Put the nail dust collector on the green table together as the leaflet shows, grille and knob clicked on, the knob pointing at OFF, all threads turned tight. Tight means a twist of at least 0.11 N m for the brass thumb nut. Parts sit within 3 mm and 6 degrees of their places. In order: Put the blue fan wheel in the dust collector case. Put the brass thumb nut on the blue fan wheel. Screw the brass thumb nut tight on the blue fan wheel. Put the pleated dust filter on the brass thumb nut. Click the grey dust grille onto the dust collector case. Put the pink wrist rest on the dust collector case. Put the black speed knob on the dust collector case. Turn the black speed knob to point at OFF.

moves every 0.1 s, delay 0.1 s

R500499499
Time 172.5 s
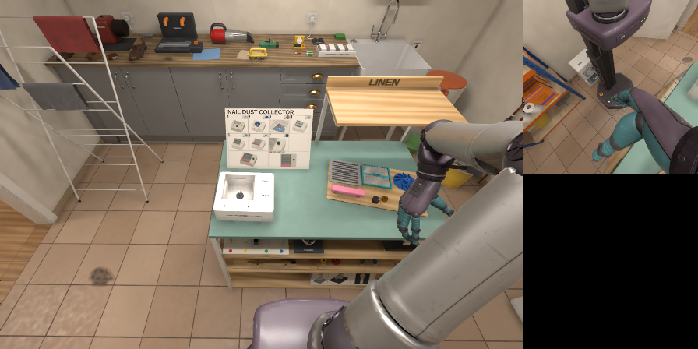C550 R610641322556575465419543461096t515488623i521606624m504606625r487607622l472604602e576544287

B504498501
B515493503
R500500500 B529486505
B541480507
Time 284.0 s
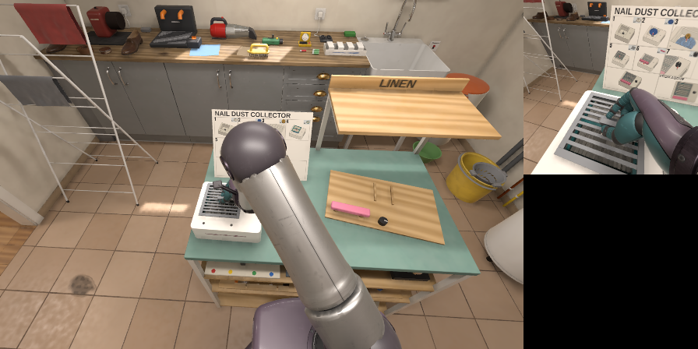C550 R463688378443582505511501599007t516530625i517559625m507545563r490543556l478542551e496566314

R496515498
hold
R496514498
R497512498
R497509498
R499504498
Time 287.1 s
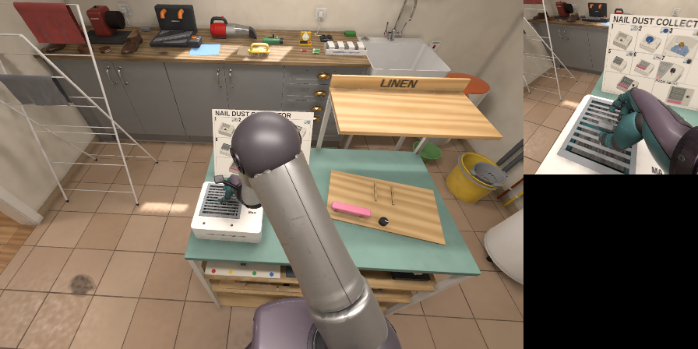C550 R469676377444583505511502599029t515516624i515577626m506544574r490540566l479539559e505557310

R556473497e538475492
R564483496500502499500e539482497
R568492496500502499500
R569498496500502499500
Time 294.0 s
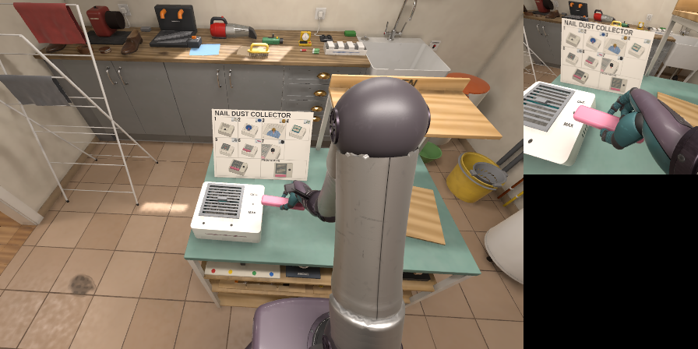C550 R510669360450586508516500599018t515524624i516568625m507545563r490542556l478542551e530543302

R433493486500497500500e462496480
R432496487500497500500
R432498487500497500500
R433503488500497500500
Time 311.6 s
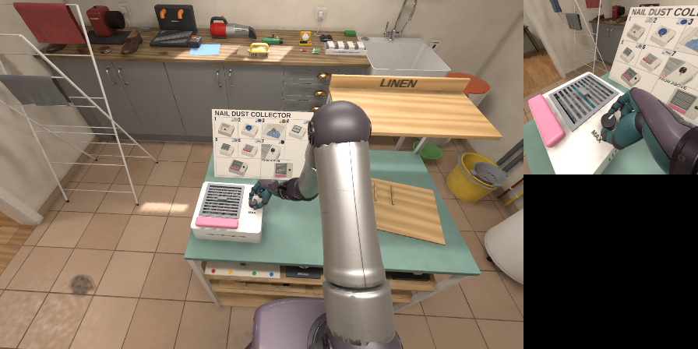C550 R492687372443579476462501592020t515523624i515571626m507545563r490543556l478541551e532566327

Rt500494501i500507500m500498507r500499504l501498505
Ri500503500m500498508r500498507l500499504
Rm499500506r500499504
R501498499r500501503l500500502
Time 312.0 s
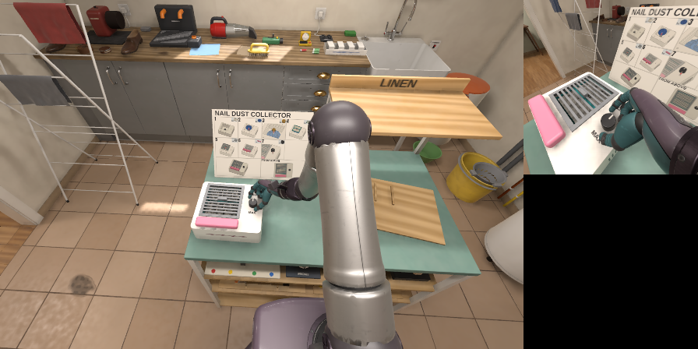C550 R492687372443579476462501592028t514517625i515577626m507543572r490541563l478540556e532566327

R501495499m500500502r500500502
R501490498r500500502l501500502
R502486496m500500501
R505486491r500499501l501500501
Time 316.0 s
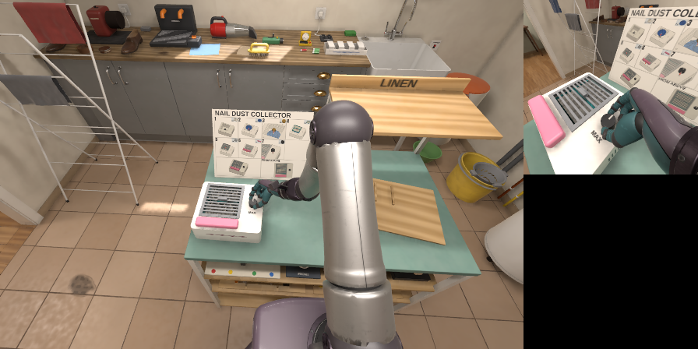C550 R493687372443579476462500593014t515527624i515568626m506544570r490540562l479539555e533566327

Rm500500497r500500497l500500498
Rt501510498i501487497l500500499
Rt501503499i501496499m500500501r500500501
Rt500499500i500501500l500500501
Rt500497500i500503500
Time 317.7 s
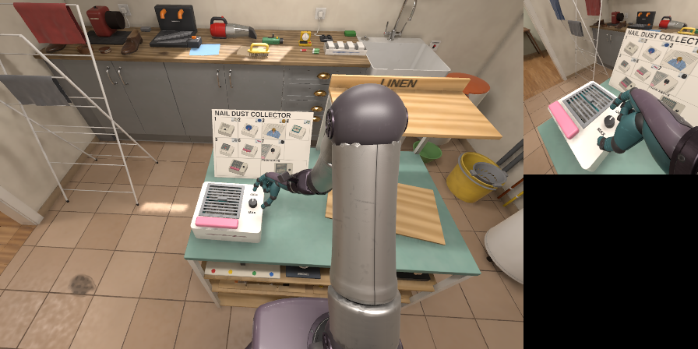C550 R499667364443579477462500593040t515509624i515585625m506544574r490540566l478539560e535550313

hold
hold
hold
hold
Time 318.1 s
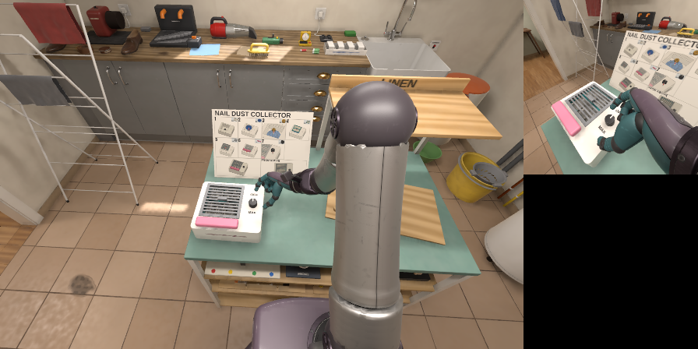C550 R500666363443579477462500593040t515509624i515585625m506544574r490540566l478539560e536549311

hold
hold
hold
hold
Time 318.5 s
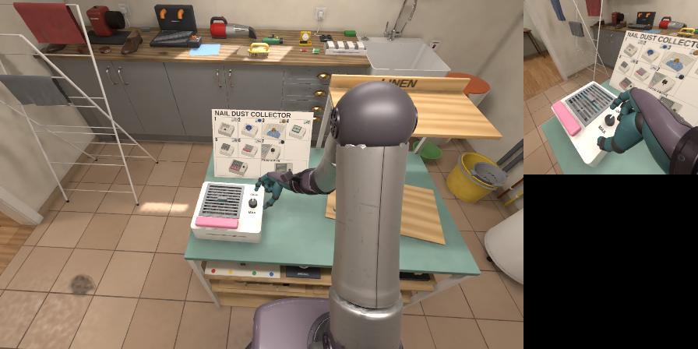C550 R500666363443579477462500593040t515509624i515585625m506544574r490540566l478539560e536549311

hold
hold
hold
hold
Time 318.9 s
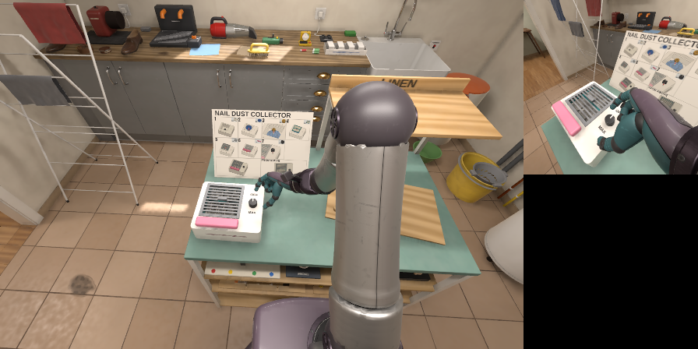C550 R500666363443579477462500593040t515509624i515585625m506544574r490540566l478539560e536549312

done
